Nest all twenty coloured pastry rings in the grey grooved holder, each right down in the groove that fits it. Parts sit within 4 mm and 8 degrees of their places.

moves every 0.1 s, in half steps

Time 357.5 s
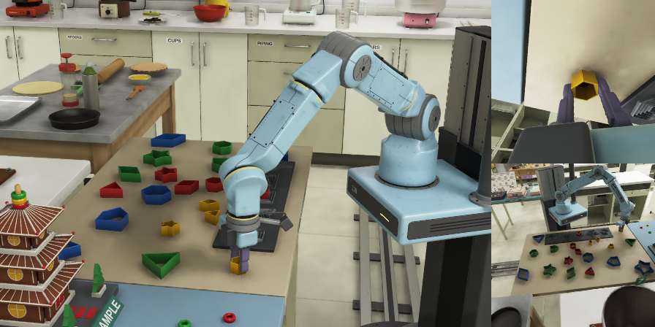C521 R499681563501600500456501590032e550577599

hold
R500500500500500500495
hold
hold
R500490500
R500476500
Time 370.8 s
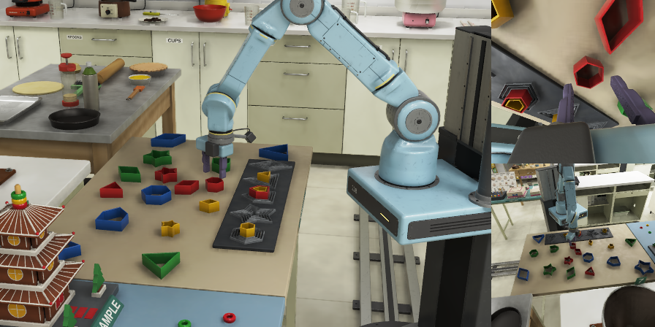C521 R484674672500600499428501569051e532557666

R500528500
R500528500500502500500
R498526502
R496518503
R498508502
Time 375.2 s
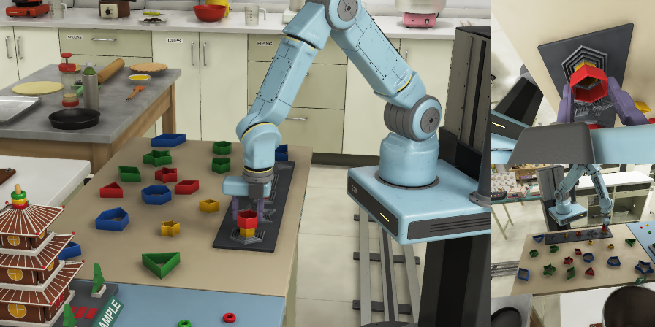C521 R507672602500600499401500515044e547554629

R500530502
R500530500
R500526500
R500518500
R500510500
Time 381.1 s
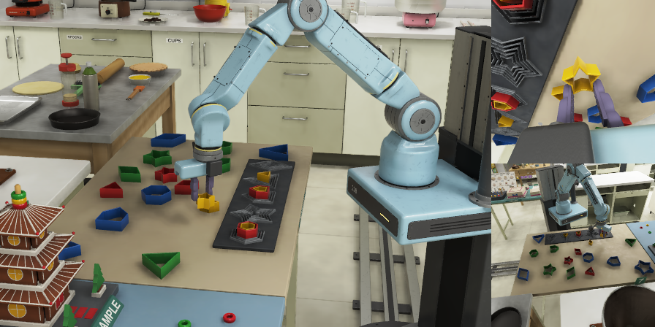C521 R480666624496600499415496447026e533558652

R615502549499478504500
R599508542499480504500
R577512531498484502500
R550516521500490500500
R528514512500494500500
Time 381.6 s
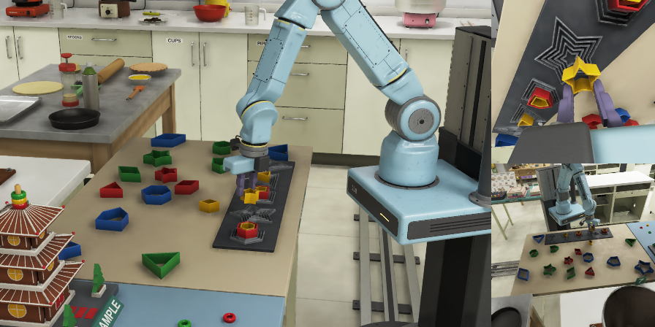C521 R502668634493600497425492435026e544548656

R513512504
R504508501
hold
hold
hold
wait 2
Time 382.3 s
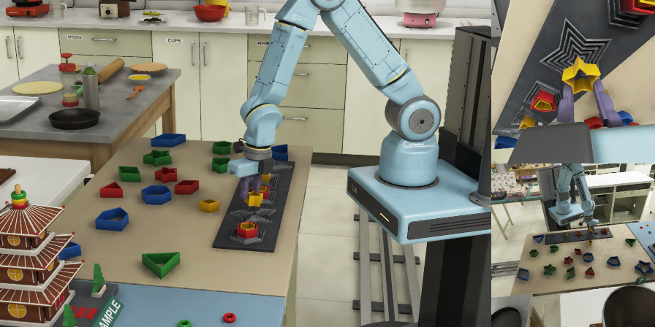C521 R505670635493600497426492433026e543548656

R500508500500494500500
R500516500500490500500
R500524500500492500500
R500526500
R500524500
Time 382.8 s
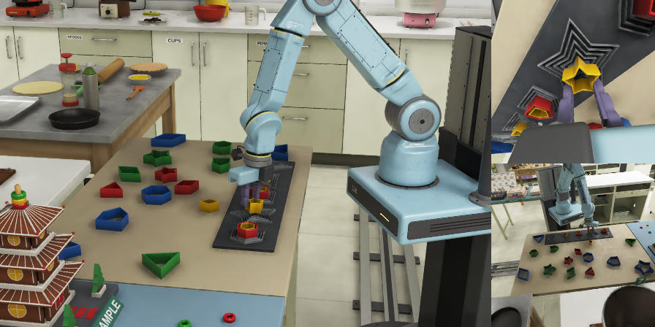C521 R505676634493600496430492429026e540551655

R500520500
R500514500
R500510500
hold
R500504502
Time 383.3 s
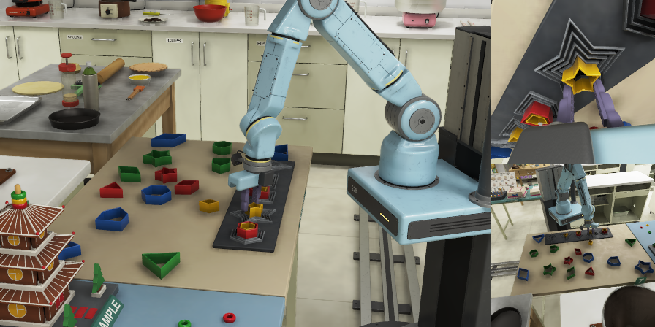C521 R505678634493600496430492429026e538553654

hold
hold
R502486500
R502472500
R500476500
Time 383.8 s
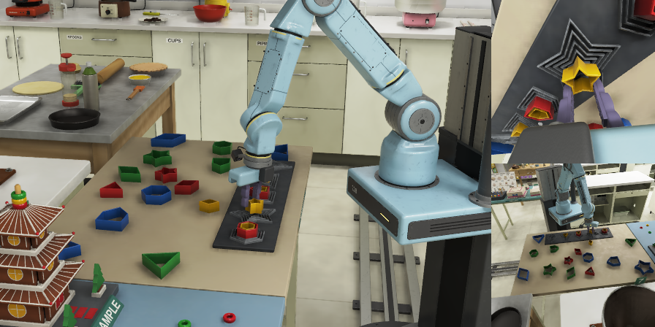C521 R505675634493600496430492429026e540551655

R498490500
hold
R500498500
hold
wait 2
R500494500
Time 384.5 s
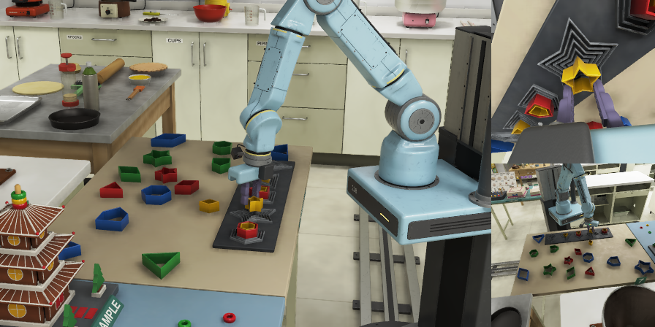C521 R505674635493600496430492429026e540550656

R500486500
R500478500
R500474500
R500480502504498497500
R498490502510494497500
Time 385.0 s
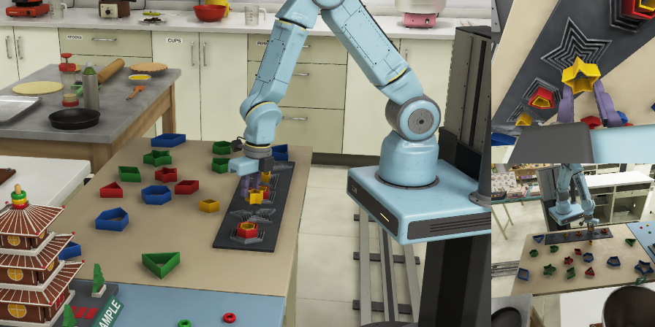C521 R505669635493600497430493429026e544547658

R496496501515492494500
R496498503519492491500
R496498503515494494500
R498500500510496497500
hold
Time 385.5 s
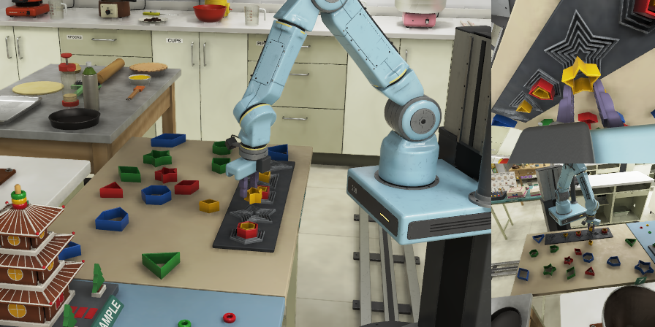C521 R504668635498599510434506425026e543549652

R500504500
hold
hold
hold
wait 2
R500508500
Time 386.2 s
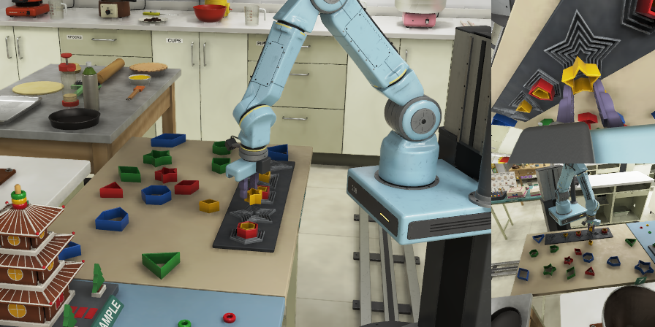C521 R504669635499599510435507425026e543549652

R500516500500498500500
R500524500
R500528500
R500526500
R500520500
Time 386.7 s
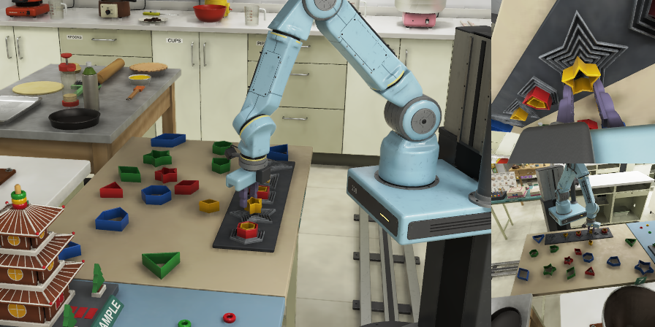C521 R504675635499599510435507424026e539552650

R500514502
R500510500
R500506500
hold
hold
R500494500
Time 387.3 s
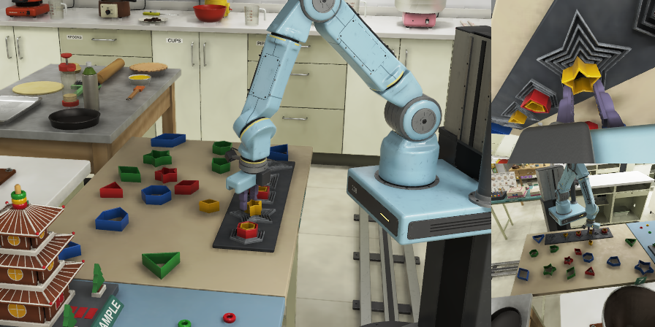C521 R504676635498599510435506424026e538553649

R500484500
R500484500
R500490500
hold
hold
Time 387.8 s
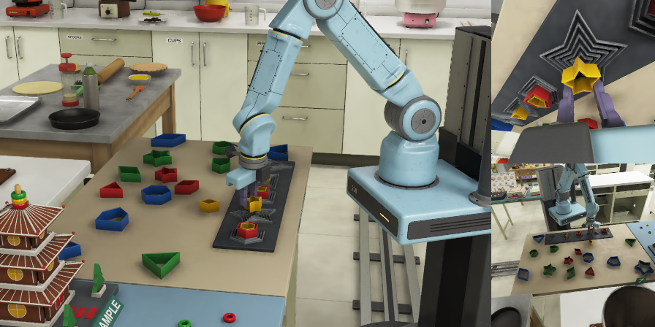C521 R504674635498599510435507424026e540552650

hold
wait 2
R502500498501504504500
R502502498499506508500
R502502498497504509500
R502504500497504509500
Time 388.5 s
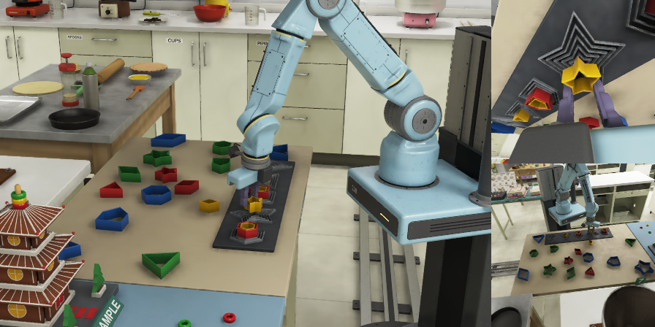C521 R504674635494599510433503426026e541551648

R502508500
R500512498
R498512500
R500510500
R500508500
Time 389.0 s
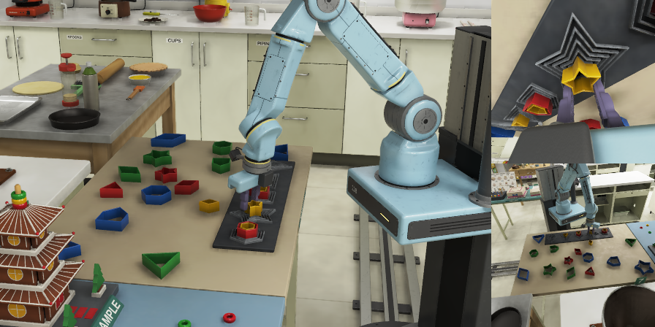C521 R504677635492599509432501427026e540552646

R500506500
R500506500
hold
hold
hold
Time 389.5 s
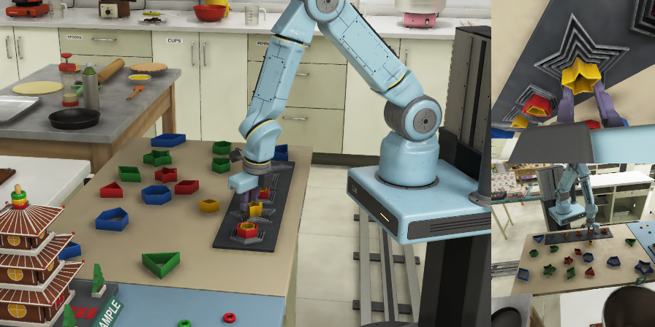C521 R504677635492599509432501427026e540553646

R500502500502500500533
R500498502
R500496502
R500492502
R500480502
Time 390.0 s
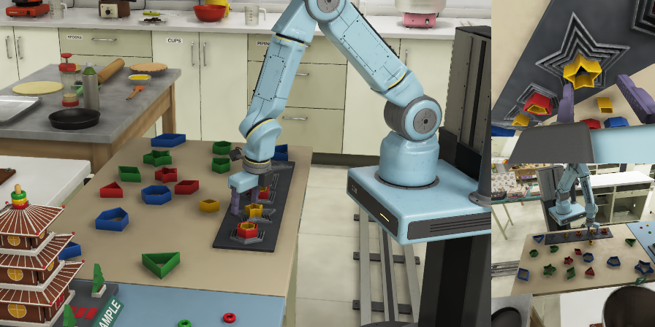C521 R504677635492599510432502427059e540552646

R498470502
R489472506500502502500
R471480510500504502500
R446488520505504503500
R424492530507506505500
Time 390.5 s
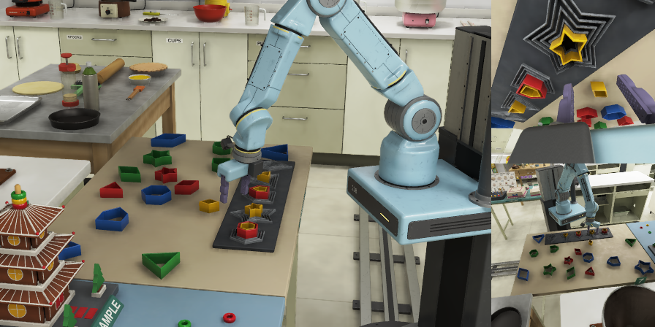C521 R498671638491599511430502428059e542550650

R400494537507508507500e466528505
R384496546507510509500
R376498549510510511500
R378500549510510511500
R378500549510510511500
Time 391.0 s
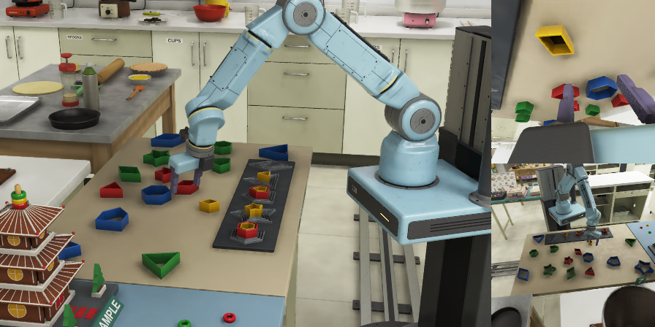C521 R464670651484596521423501436059e530561652

R376500549509510509500
R378498547511510508500
R378498549512510510500
R391500543509508509500
R401502539509508507500
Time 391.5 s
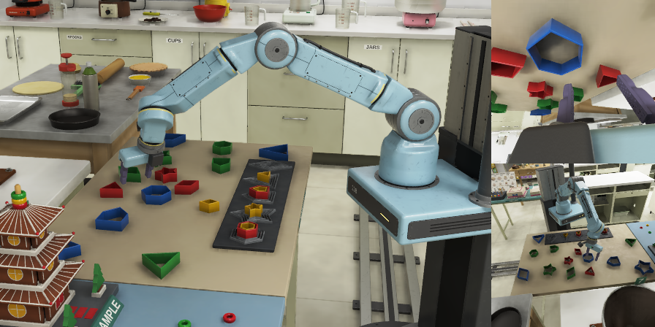C521 R433670663480593531418501443059e516581655

R414504533507508507500
R422506530507506507500
R441508523507504505500
R462512514
R481510505
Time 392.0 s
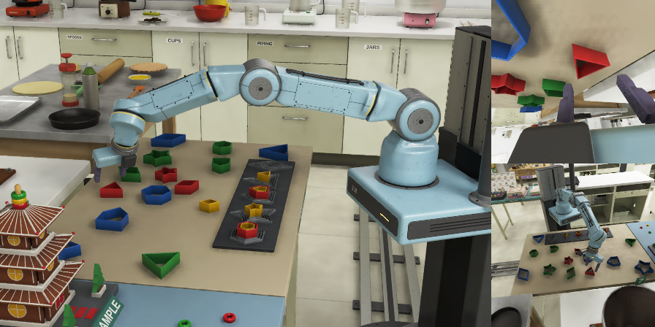C521 R417672669478591536415501447059e507604657

R492506503500500502500
hold
R500502500
hold
hold
hold
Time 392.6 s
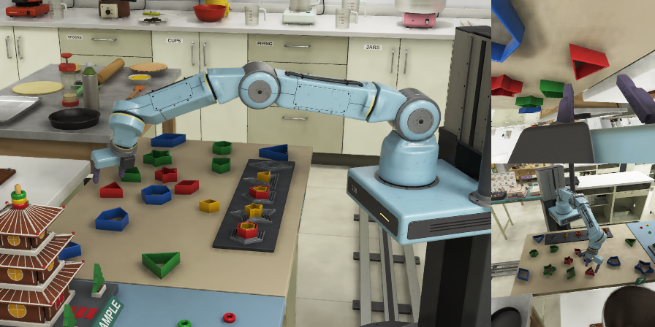C521 R416673669477590536415500447059e507606657

R500504498500504500500
R501510496500508500500
R501518496500506500500
R500520498500504500500
R498524500
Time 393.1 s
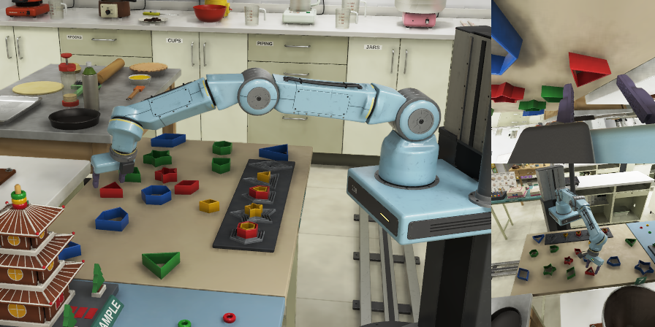C521 R416676668479590537413500451059e506610656

R500526500
R498522498
R496514499
R498508498
R500502500
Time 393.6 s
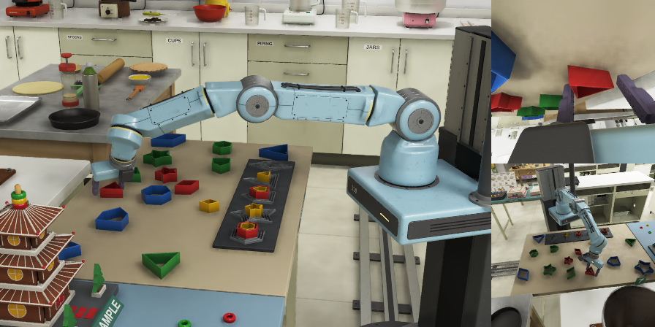C521 R416681668479590537413500451059e505615656

hold
hold
R500500500500502500488
hold
hold
hold
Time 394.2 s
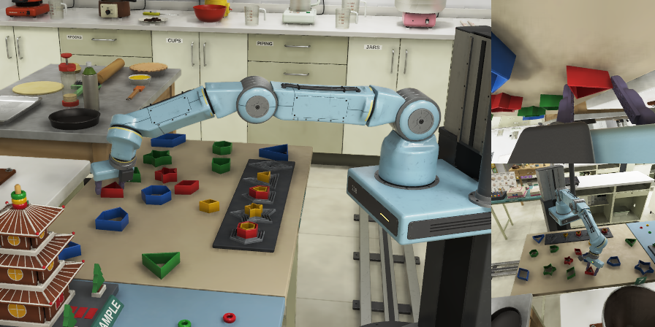C521 R416681668479590538412500452051e505615656

hold
R500500500500500500495
hold
hold
R500488500
R500476500
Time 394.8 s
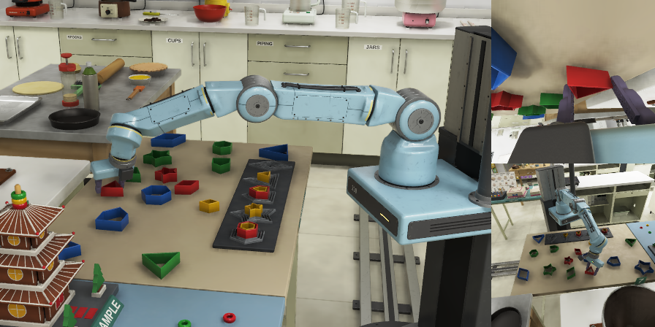C521 R416680668480590538412500452051e505614656

R500462500
R502456500
R512456502500502500500
R527464504500504500500
R548474507500508500500
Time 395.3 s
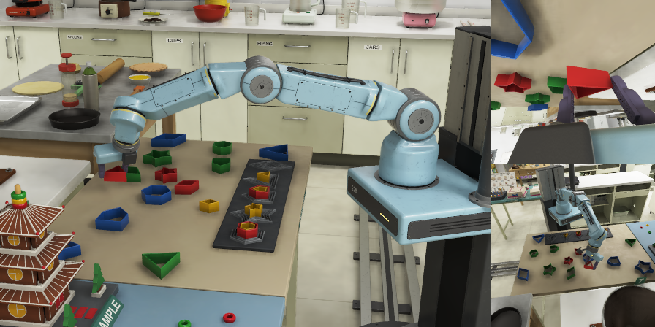C521 R420669669480590538412500453051e508602656

R564484509500512500500
R579488512500516500500
R591494515500518500500
R601498515500520498500
R612500516500522498500
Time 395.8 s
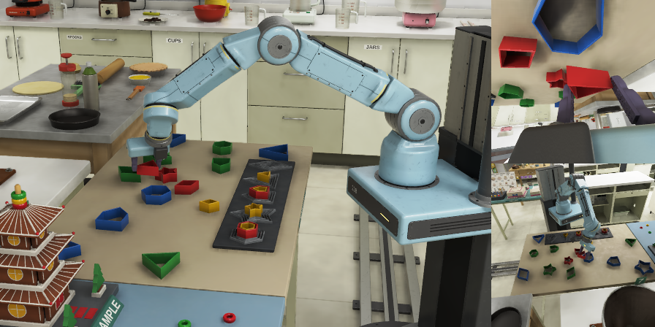C521 R440667672485590541406500466051e518578654

R620502516500522498500
R624502518500522498500
R624500518502524500500
R624500518502524500500
R626502517500524498500
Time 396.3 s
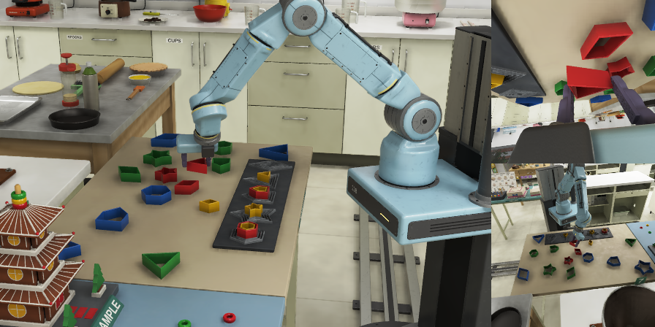C521 R477666677495590543401500489051e531560650

R624502518500524498500e544460485
R622502518500524498500e544464483
R622502518500524498500
R614504517500522498500
R595508514502518498500
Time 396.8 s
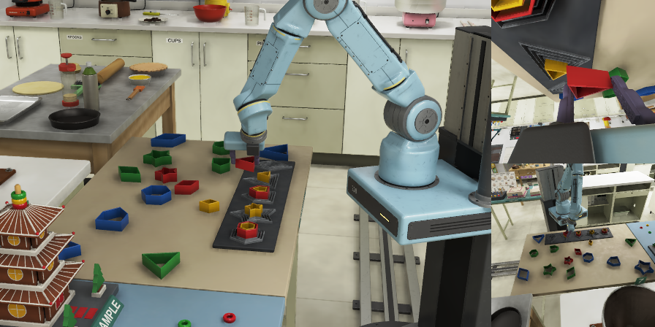C521 R506667682504590543400500509051e543550647

R572510509502514500500
R545512505500508500500
R527512504500506500500
R510510502
hold
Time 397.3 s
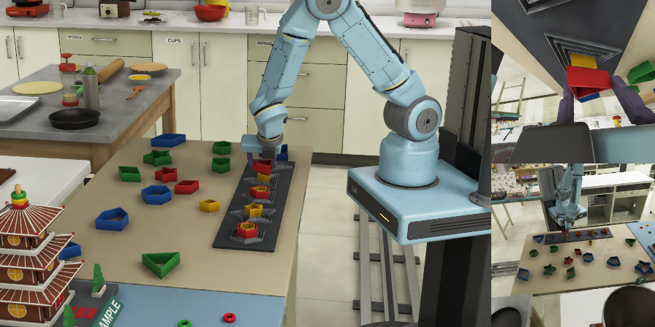C521 R518670684508590543401500517051e544550645

R500502500
hold
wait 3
R498512500500498500500
R498522500
R500528500
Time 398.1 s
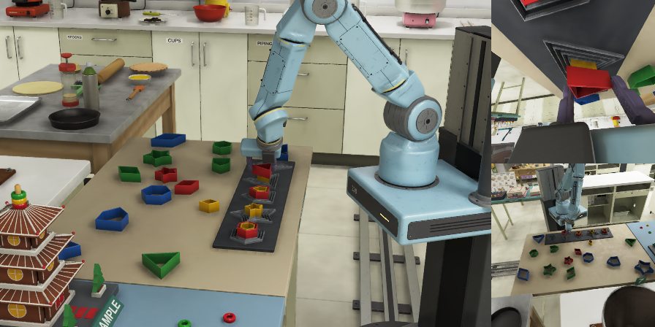C521 R517672684507590543401500516051e542552644

R500530500
R500526500
R500518500
R500510498
hold
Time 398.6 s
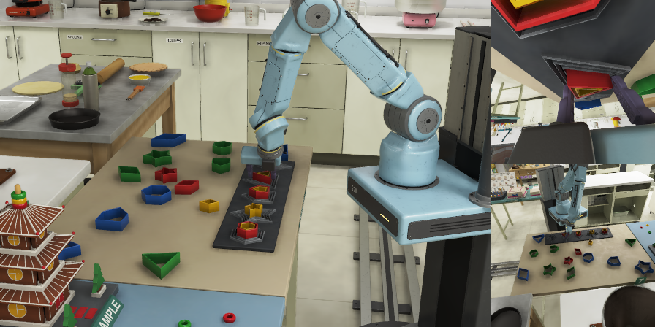C521 R518678684507590544401500516051e538557641

hold
R500502500498500498510
R500500500498500498505
R500498500
R500492500
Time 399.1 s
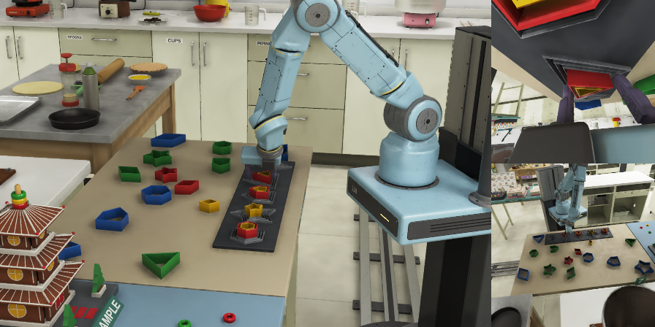C521 R518678684508590543401501516056e538556642

R500476500
R500462500
R490466500498502500500
R474478502496506501500
R448488504490514501500
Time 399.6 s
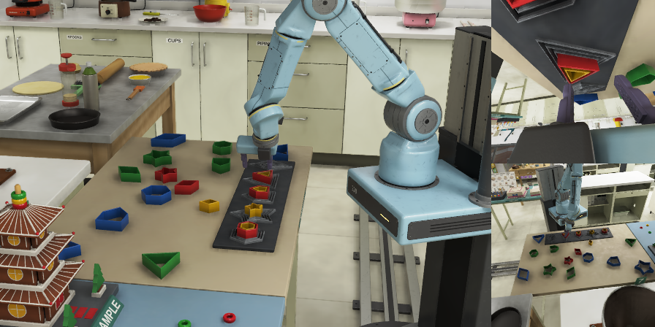C521 R514670684509591540402501519056e542551647

R428492503486522504500
R404496504483528507500
R389500505481530507500
R384502505481532507500
R381502504481532509500
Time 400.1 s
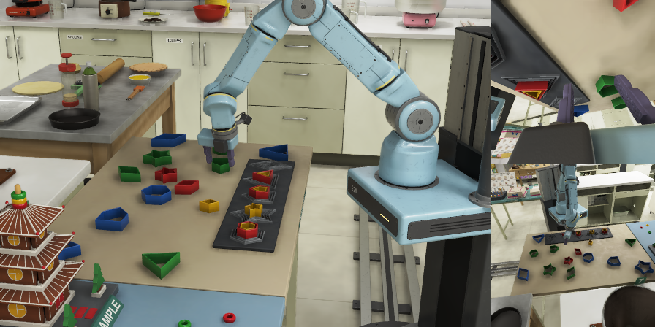C521 R489670684512596524409501542056e533556662

R381500504481532511500
R382500506482534513500
R384502505482532513500
R389506505484530515500
R408508504488526512500
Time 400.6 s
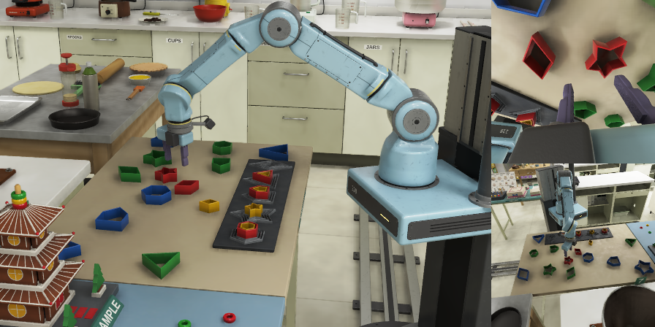C521 R455670686505600503427501569056e521572673

R428510503491520509500
R452514503495512507500
R472514502497508505500
R488508500
R498506498
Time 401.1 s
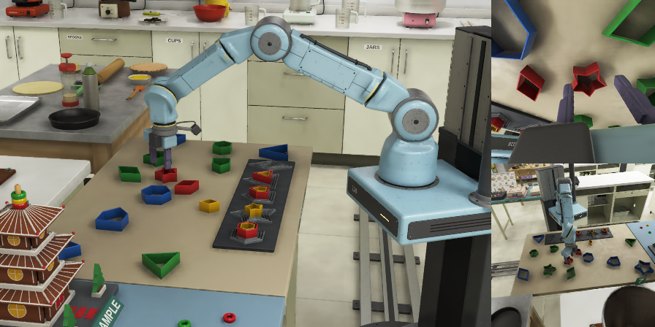C521 R445673686501600499434501575056e515581676

hold
hold
hold
R500508500500500500491
R500520500
R500528500
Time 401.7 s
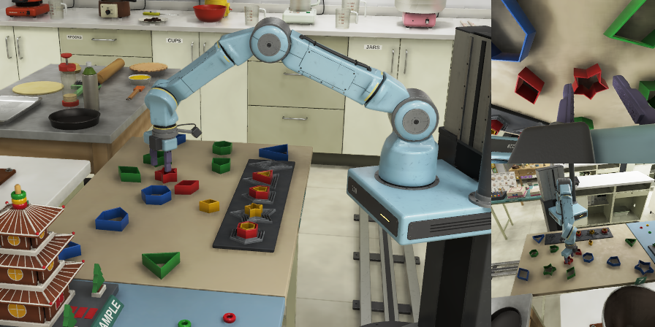C521 R446675686501600499434501575050e515582676

R500530500
R500526502
R498518502
R498508502
hold
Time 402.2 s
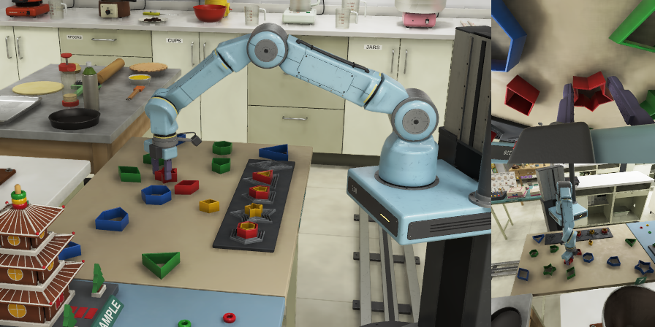C521 R445681686501600499434501575047e513586676

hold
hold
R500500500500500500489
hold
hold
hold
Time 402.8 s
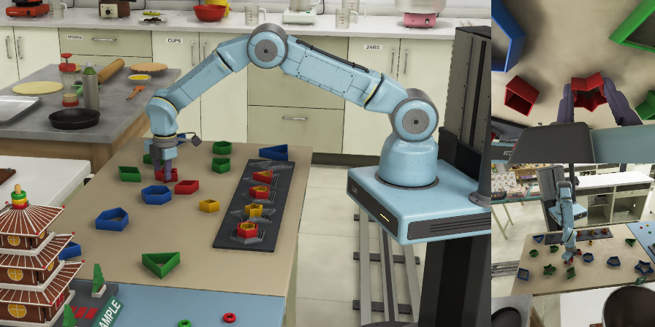C521 R445681686501600499434501575039e513586676

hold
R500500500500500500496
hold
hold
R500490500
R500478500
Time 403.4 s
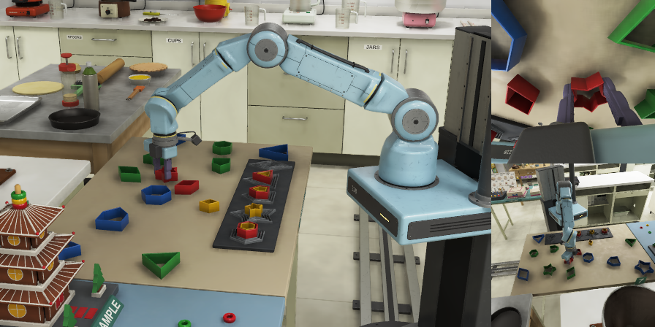C521 R445680686501600499434501575039e513585676

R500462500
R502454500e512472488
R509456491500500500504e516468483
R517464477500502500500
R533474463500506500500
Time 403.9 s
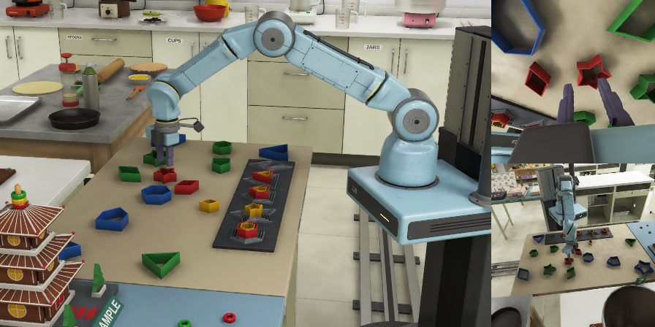C521 R447670684501600499434501575034e517578673

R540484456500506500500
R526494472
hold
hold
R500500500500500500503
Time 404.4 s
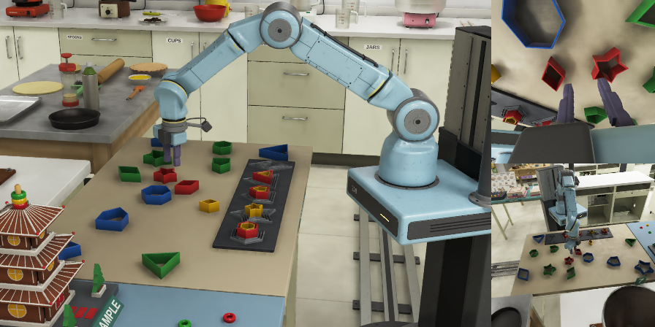C521 R453668678500600499436501577034e520572670

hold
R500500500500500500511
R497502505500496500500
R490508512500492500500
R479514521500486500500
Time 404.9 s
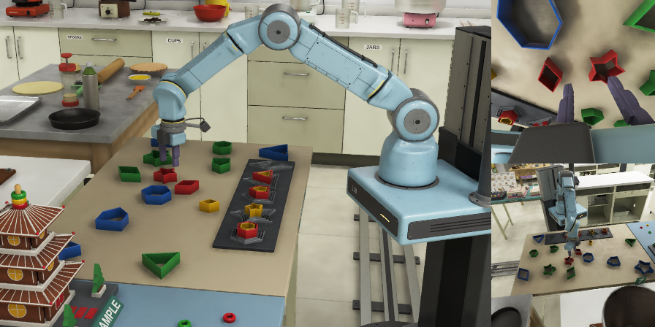C521 R451669680500600499433501574047e520573671

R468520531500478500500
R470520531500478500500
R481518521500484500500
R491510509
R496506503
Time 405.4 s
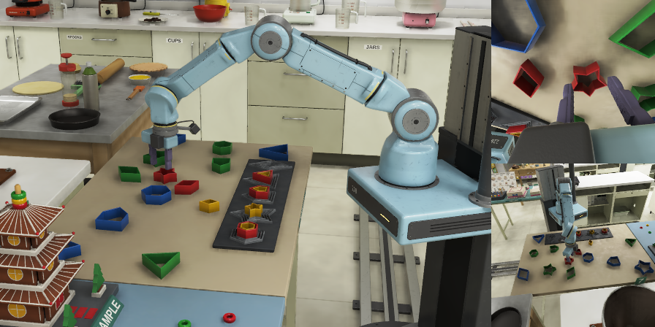C521 R446673685501600499423501564047e516581676

hold
R500502500
hold
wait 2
R502508500
R502518500500498500500
